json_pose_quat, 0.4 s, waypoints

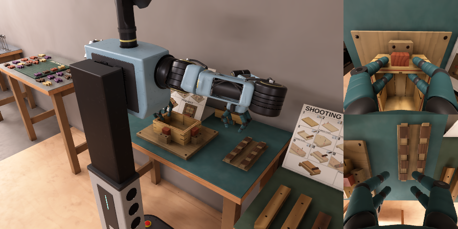R 344 -304 150, 0 1 -100, 1 -100 -1, 44, tips 19 -30 131, 19 30 131, -19 30 131, -19 -30 131. L 304 91 86, -1 -5 -100, 100 0 -1, 47, tips 19 31 131, 19 -32 131, -19 -24 130, -19 24 130. Base. Camera -585 -770 781, 65 58 -49, 65 -76 -4
{"right": {"position": [0.344, -0.304, 0.150], "rotation": [0.003, -1.000, -0.007, 0.001], "gripper": 0.044, "thumb": [0.019, -0.030, 0.131], "index": [0.019, 0.030, 0.131], "middle": [-0.019, 0.030, 0.131], "ring": [-0.019, -0.030, 0.131]}, "left": {"position": [0.304, 0.091, 0.086], "rotation": [0.014, 0.706, 0.708, -0.024], "gripper": 0.047, "thumb": [0.019, 0.031, 0.131], "index": [0.019, -0.032, 0.131], "middle": [-0.019, -0.024, 0.130], "ring": [-0.019, 0.024, 0.130]}, "base": [0.000, 0.000, 0.000]}

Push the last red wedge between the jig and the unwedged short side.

{"right": {"middle": [-0.019, 0.030, 0.132]}, "left": {"position": [0.307, 0.096, 0.107], "rotation": [0.007, 0.706, 0.708, -0.013], "gripper": 0.044, "thumb": [0.019, 0.030, 0.131], "index": [0.019, -0.031, 0.131], "middle": [-0.019, -0.030, 0.131], "ring": [-0.019, 0.029, 0.131]}}
